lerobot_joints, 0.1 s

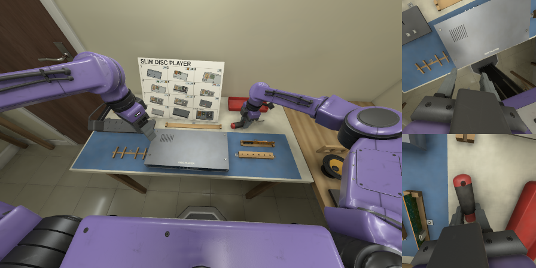R joints 101 34 59 74 -47 -81 -49, 595 -218 16, -2 5 -100, 96 28 0, 29. L joints 155 58 42 125 -24 -93 45, 380 203 215, -5 -15 -99, -54 -83 15, 55. Torso joints 665. Base. Head 2 55. Camera 122 3 590, 57 2 -82, 4 -100 0
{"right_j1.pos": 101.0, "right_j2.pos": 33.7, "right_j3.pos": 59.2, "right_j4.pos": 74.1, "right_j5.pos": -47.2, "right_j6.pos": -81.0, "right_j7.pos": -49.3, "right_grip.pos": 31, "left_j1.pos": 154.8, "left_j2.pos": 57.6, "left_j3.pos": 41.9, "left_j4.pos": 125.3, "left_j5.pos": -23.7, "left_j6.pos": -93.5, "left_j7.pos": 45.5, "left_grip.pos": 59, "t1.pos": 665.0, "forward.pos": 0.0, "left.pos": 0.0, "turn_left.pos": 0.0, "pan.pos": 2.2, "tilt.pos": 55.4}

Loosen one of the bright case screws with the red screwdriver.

{"right_j1.pos": 101.6, "right_j2.pos": 33.8, "right_j3.pos": 59.3, "right_j4.pos": 74.3, "right_j5.pos": -46.7, "right_j6.pos": -81.7, "right_j7.pos": -49.0, "right_grip.pos": 0, "left_j1.pos": 150.2, "left_j2.pos": 52.9, "left_j3.pos": 48.2, "left_j4.pos": 122.7, "left_j5.pos": -15.4, "left_j6.pos": -77.9, "left_j7.pos": 51.6, "left_grip.pos": 59, "t1.pos": 664.1, "forward.pos": 0.0, "left.pos": 0.0, "turn_left.pos": 0.0, "pan.pos": 2.2, "tilt.pos": 55.4}
